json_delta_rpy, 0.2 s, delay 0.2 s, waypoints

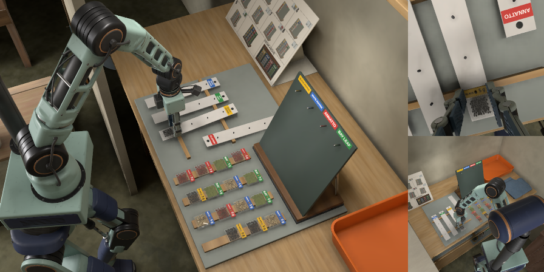R 350 259 49, 0 0 -100, 30 -95 0, 36. Base. Camera 416 -723 1303, 2 60 -80, 100 -7 -3

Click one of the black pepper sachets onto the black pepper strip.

{"arm": {"position": {"x": 0.4, "y": 0.0, "z": -14.4}, "rotation": {"roll": 0.0, "pitch": -0.2, "yaw": 0.0}, "grip": 0.23}, "base": {"forward": -0.1, "left": 0.0, "turn_left": 0.0}}
